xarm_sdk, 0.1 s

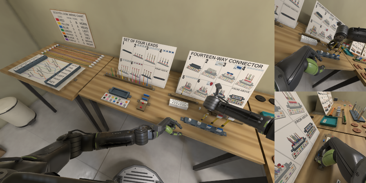R 537 -461 828, 54 -16 -83, -28 -96 0, 3, tips 16 33 124, 16 59 125, 6 44 67, -10 40 59, -21 39 53. L 350 -192 856, -16 -91 -37, -99 17 0, 7, tips 15 -31 124, 15 -63 125, 7 -43 74, -10 -41 65, -21 -39 60. Base. Head 6 49. Camera 100 6 1427, 66 7 -75, 10 -99 0
right.set_servo_cartesian([536.7, -460.6, 828.1, -180.0, -34.2, -16.0])
right.set_gripper_position(29)
right.move_thumb(16.3, 33.3, 124.2)
right.move_index(15.9, 59.3, 125.4)
right.move_middle(6.4, 43.8, 67.1)
right.move_ring(-9.6, 39.9, 58.9)
right.move_little(-20.9, 39.3, 53.1)
left.set_servo_cartesian([350.3, -192.3, 856.3, 179.7, -68.1, -99.6])
left.set_gripper_position(61)
left.move_thumb(14.8, -31.0, 124.4)
left.move_index(15.5, -62.7, 125.5)
left.move_middle(6.6, -43.2, 74.1)
left.move_ring(-9.7, -40.7, 65.5)
left.move_little(-21.5, -38.8, 59.6)
base.move(0.0, 0.0, 0.0)
head.move(6.0, 48.7)

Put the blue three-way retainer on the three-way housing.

right.set_servo_cartesian([537.6, -460.6, 832.4, -180.0, -34.2, -16.0])
right.set_gripper_position(0)
right.move_thumb(15.3, 42.3, 122.2)
right.move_index(17.4, 49.6, 122.2)
right.move_middle(6.4, 43.8, 64.1)
right.move_ring(-9.6, 40.9, 56.9)
right.move_little(-20.9, 40.3, 52.1)
left.set_servo_cartesian([350.4, -192.3, 856.2, 179.7, -68.0, -99.6])
left.move_thumb(15.5, -31.0, 124.2)
left.move_index(15.3, -62.6, 125.5)
left.move_middle(6.1, -43.2, 73.9)
left.move_ring(-9.7, -40.7, 65.1)
left.move_little(-21.3, -38.8, 59.7)
base.move(0.0, -0.2, 0.0)
